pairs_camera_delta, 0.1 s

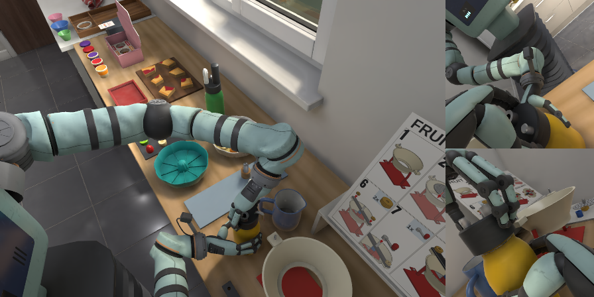R 62 205 740, 67 -42 62, 74 48 -48, 61, tips 13 4 104, 18 77 105, 3 78 105. L 54 155 679, 9 63 77, 71 -58 39, 54, tips 13 -6 104, 17 -72 105, 3 -72 105. Base. Camera 1594, -7 -65 -76

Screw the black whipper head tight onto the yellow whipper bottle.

R: position x=+0 y=+0 z=+0 rotation rx=+0.0 ry=-0.1 rz=-0.1 grip=-15 thumb thumb_x=+3 thumb_y=+42 thumb_z=-11 index index_x=-1 index_y=-29 index_z=-3 middle middle_x=+0 middle_y=-17 middle_z=-2 | L: position x=-1 y=-6 z=-8 rotation rx=-0.7 ry=-10.5 rz=-12.3 grip=+1 thumb thumb_x=+0 thumb_y=+1 thumb_z=+0 index index_x=+0 index_y=-1 index_z=+0 middle middle_x=+0 middle_y=-1 middle_z=+0 | base forward=+0 left=+0 turn_left=+0.0
